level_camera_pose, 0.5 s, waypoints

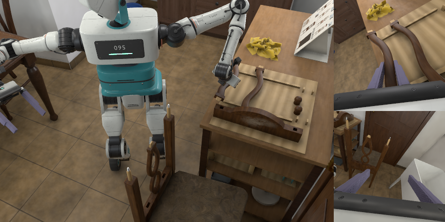R -557 845 761, 68 53 -50, -42 -27 -87, 128. L 300 1030 1171, 31 75 58, 74 19 -65, 30. Base. Camera 1880, -2 73 69, 100 3 0
R361711440568553450458473413128 L575757543531575558574519435030 B500500500

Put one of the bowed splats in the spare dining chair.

L544758526486582555549554432000
